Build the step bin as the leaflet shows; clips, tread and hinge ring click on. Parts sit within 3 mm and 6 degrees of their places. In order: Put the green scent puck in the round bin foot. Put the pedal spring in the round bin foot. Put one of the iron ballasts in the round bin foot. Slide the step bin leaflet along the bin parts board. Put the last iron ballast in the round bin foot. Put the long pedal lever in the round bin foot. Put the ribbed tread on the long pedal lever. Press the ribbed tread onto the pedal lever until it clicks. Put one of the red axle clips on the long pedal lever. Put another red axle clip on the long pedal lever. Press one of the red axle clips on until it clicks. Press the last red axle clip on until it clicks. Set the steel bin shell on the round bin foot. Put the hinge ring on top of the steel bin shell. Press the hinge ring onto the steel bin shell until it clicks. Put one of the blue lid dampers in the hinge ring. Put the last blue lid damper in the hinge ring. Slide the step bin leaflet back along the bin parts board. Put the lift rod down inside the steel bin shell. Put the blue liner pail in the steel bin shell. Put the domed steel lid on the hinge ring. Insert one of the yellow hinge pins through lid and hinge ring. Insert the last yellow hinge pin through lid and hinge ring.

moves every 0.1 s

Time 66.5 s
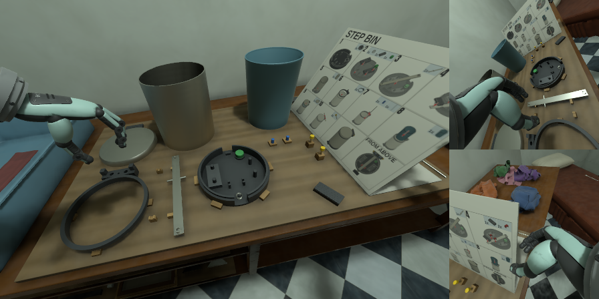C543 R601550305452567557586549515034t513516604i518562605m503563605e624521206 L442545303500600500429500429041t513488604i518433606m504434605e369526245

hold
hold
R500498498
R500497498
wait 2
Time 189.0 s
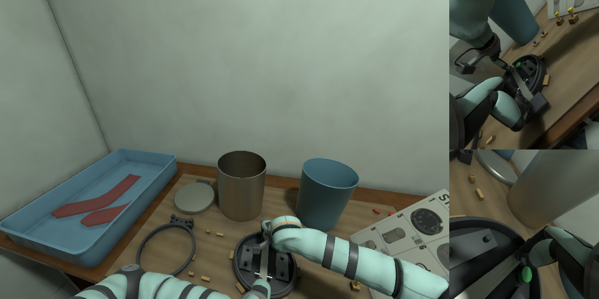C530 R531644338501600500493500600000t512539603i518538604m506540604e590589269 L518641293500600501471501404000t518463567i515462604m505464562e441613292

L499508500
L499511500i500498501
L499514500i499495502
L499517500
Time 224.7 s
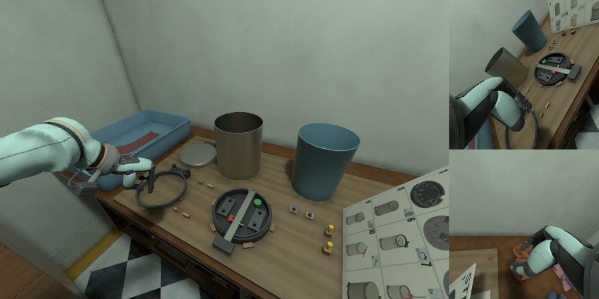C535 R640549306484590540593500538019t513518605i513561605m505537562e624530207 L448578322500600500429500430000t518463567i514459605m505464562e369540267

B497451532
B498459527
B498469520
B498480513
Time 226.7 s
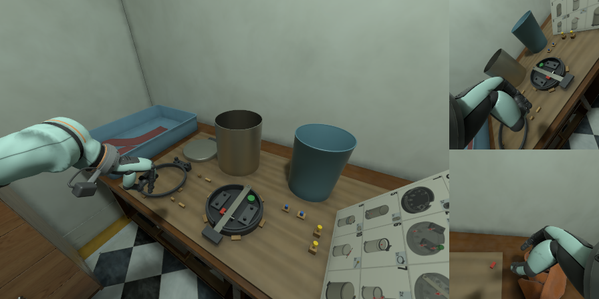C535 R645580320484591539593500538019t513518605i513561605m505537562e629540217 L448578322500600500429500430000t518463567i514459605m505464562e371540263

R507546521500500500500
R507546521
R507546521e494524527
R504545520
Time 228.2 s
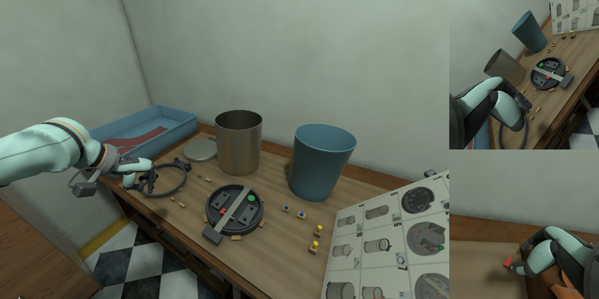C535 R648615335484591539593500538019t513518605i513561605m505537562e624560236 L448578322500600500429500430000t518463567i514459605m505464562e371540263

R500498499
hold
hold
R499506502500497500500
R499514505500495500500
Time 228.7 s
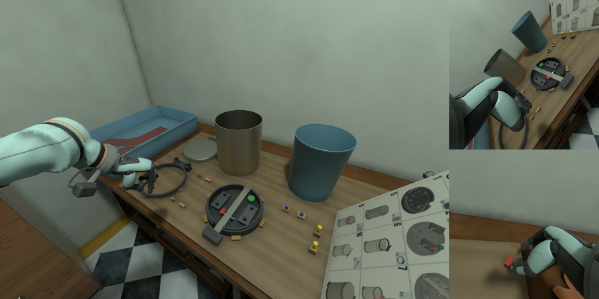C535 R648616336483591539592500540019t513518605i513561605m505537562e624561237 L448578322500600500429500430000t518463567i514459605m505464562e372540263

R498516506
R497514505500499500500
R497512503
R498510502
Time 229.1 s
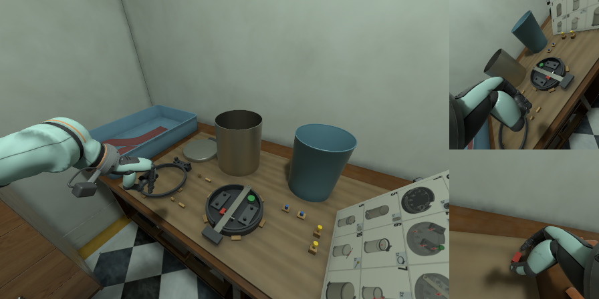C535 R647624339482591538591500542019t513518605i513561605m505537562e621565240 L448578322500600500429500430000t518463567i514459605m505464562e371540263

R499504501
R499500500
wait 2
Rt500503500i500497500
Rt500506500i500495500
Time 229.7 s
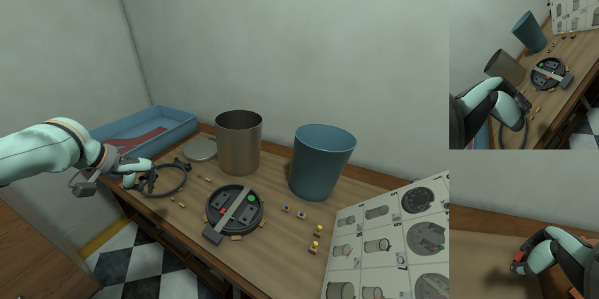C535 R646625339482591538591500542018t513518605i513561605m505537562e621567241 L448578322500600500429500430000t518463567i514459605m505464562e371540263

hold
Rt500505500i500495500
Rt500504500i500495500
Rt500504500i500495500
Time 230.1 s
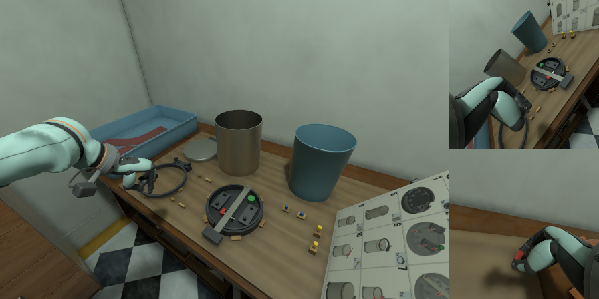C535 R646625339482591538591500542010t513524605i513556606m505537562e621567241 L448578322500600500429500430000t518463567i514459605m505464562e371540263

Rt500502499i500497499
Rt500507498i500493498m500500499
Rt501512496i502489496m500500497
Rt501513496
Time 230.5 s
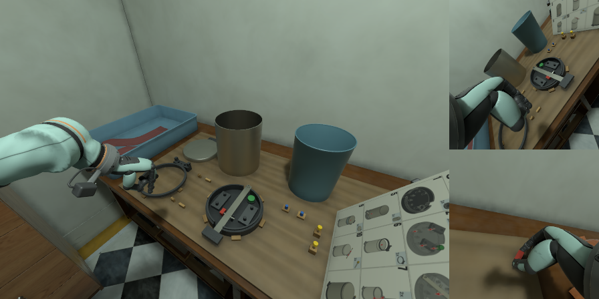C535 R647625339482591538591500542008t513525604i513554605m505537560e621567241 L448578322500600500429500430000t518463567i514459605m505464562e371540263

Rt501513496i502488496m500500497
Rm500500497
hold
Rm500500497
hold
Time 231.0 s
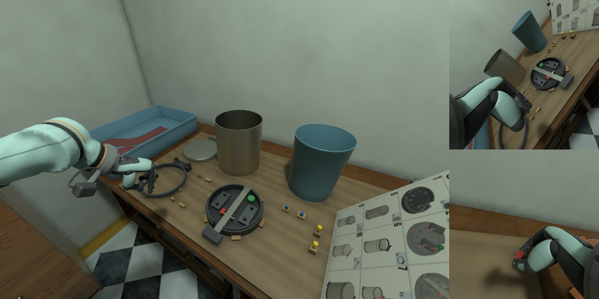C535 R646625339482591538591500542008t513526604i513554605m505537557e621567241 L448578322500600500429500430000t518463567i514459605m505464562e371540263

R500497498
R501489496m500500498
R502479493500499500500
R504471490500494500500
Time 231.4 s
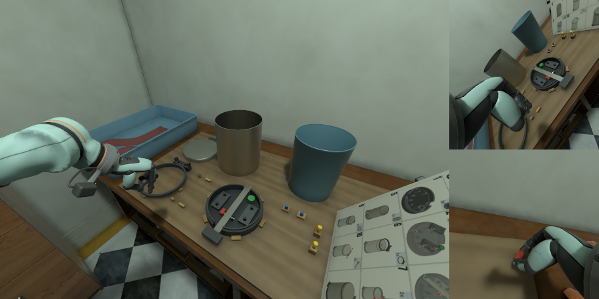C535 R647621338482591538590500543008t513526604i513554605m505537554e622564239 L448578322500600500429500430000t518463567i514459605m505464562e371540263

R504466488501489500500m500501498
R500458489500486500500e508477484
R494452491500486500500e506475486
R487449493500488500500
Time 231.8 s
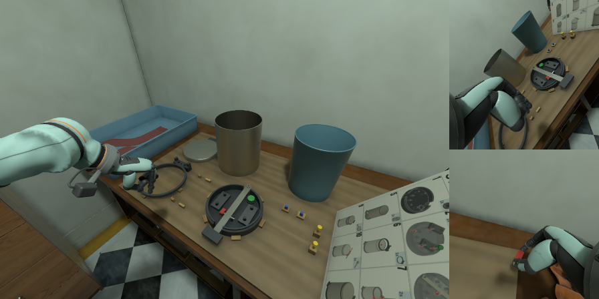C535 R647604334476591534581499559008t513526604i513554605m505538553e626555231 L448578322500600500429500430000t518463567i514459605m505464562e371540263

R483449495500490500500
R480450497500492501500
R478451499499493501500
R474453498499494500500
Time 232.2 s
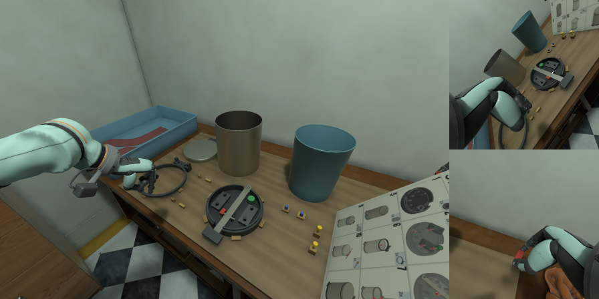C535 R638582333471591530572500569008t513526604i513554605m505538552e627546228 L448579322500600500429500430000t518463567i514459605m505464562e372540263

R469457496500494500500
R463464494500493500500
R456473493500493501500
R452483491500494501500
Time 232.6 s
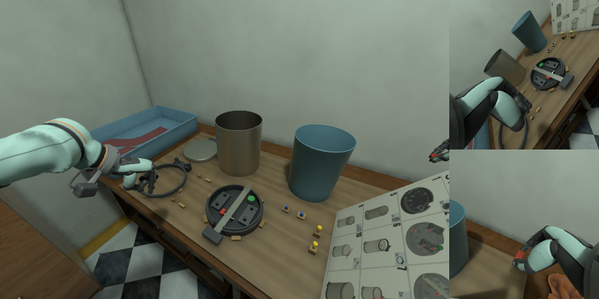C535 R622567331469591528565500576008t513526604i513554605m505538552e627540227 L448579322500600500429500430000t518463567i514459605m505464562e372540263

R450493490500495500500
R450503489500495500500
R450509489500495501500
R450511488500496501500e499498507
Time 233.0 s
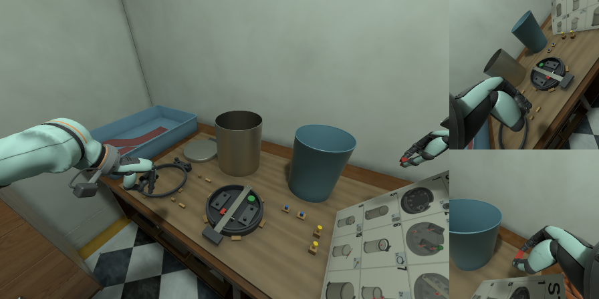C535 R603567327468591526560499580008t513526604i513554605m505538552e627539226 L448579322500600500429500430000t518463567i514459605m505464562e372540263

R450511487500496501500
R453508487499496501500
R458503487499496501500
R468496487
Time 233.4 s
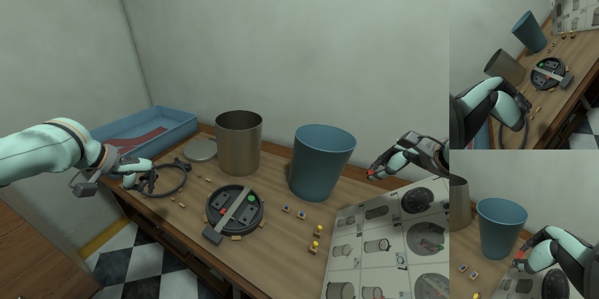C535 R581571322466591523556500583008t513526604i513554605m505538552e625538230 L448578322500600500429500430000t518463567i514459605m505464562e372540263

R481490488500498500500
R491491493
hold
hold
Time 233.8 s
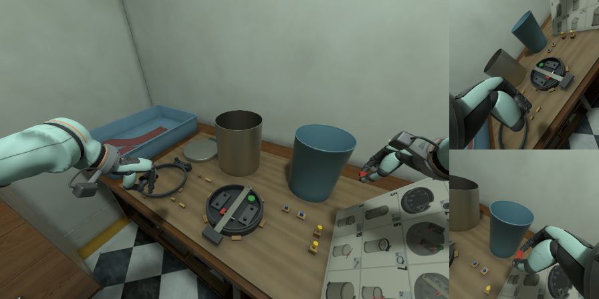C535 R574569318465591523554500584008t513526604i513554605m505538552e625537231 L448579322500600500429500430000t518463567i514459605m505464562e372540263

R501499499
hold
B499505496
B498513489
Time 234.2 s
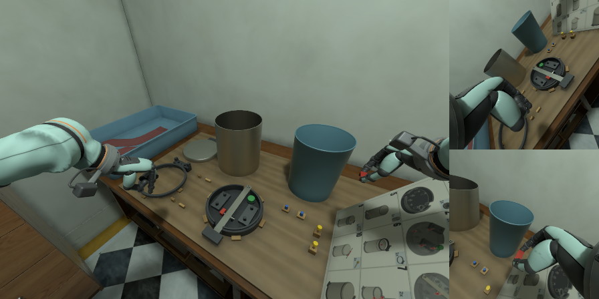C535 R574569318465591522554500584008t513526604i513554605m505538552e624537231 L448578322500600500429500430000t518463567i514459605m505464562e371540263

B497523481
B497532473
B496540466
B495547460
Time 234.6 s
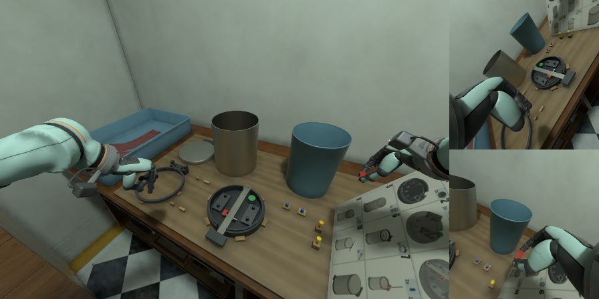C535 R573569318465591522554500584008t513526604i513554605m505538552e624537231 L448578322500600500429500430000t518463567i514459605m505464562e371541264

B494554455
B494559451
B494563448
B494565445
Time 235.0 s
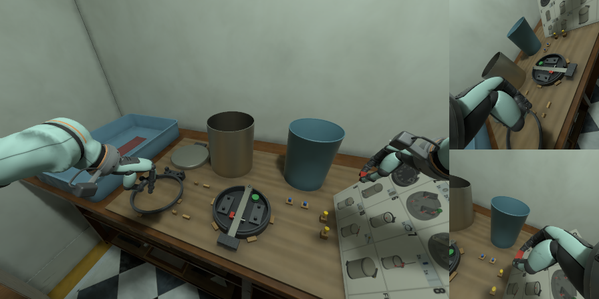C535 R574569318465591523554500584008t513526604i513554605m505538552e624537231 L448578322500600500429500430000t518463567i514459605m505464562e371540264

B494567444
B494567444
B494565445
B494562448
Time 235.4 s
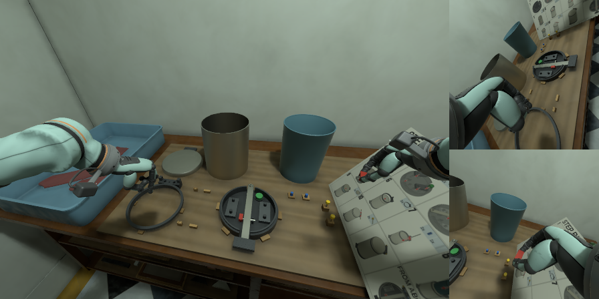C535 R574569318465591522554500584008t513526604i513554605m505538552e622537229 L449579322500600500429500430000t518463567i514459605m505464562e370540267

B495558452
B495553456
B495546461
B496539467
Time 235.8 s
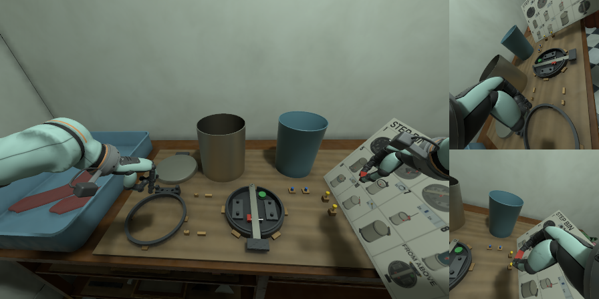C535 R574569318465591522554500584008t513526604i513554605m505538552e626537231 L449579322500600500429500430000t518463567i514459605m505464562e373540263

B497531474
B497521482
B498512490
hold
